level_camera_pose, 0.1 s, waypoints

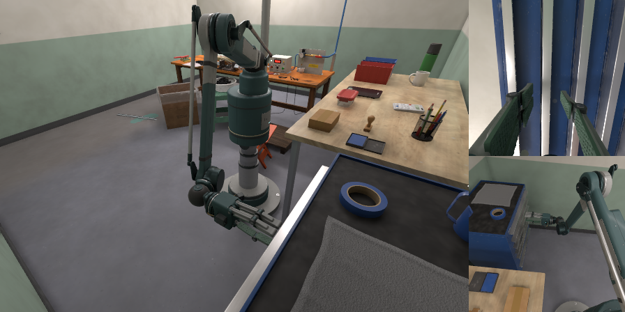R 96 600 442, 81 0 -59, 0 100 0, 66. Camera 661, -1 56 83, 100 2 0
R524650360581500441500600500066

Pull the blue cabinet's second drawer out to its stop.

R533650354581500441500600500066
